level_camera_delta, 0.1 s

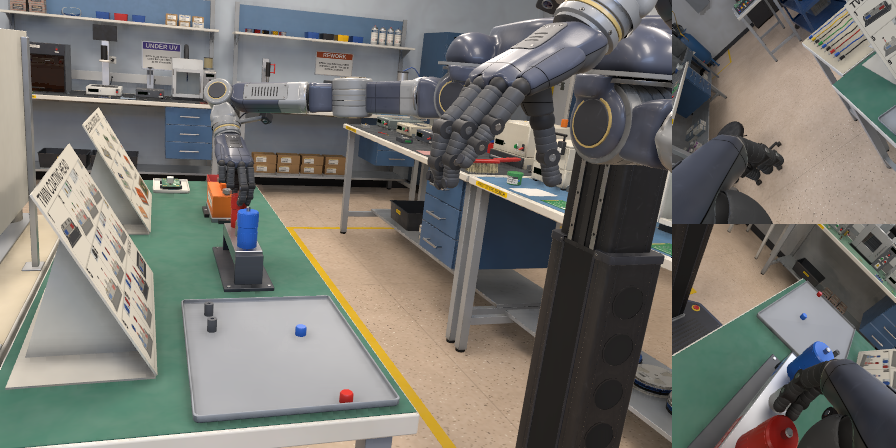R -191 309 1328, 0 100 0, 44 -1 -90, 42, tips 15 19 124, 24 75 125, 6 76 126, -10 40 66, -21 39 59. L 155 87 553, 0 100 0, 96 0 27, 96, tips 15 12 123, 21 -106 124, 4 -106 125, -13 -107 122, -28 -104 102. Base. Camera 1314, 2 26 97, 100 -8 0

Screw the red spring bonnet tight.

R500500500500500500498t500503500i500498500m500497499r500500500l500500500 L500500500 B500500500
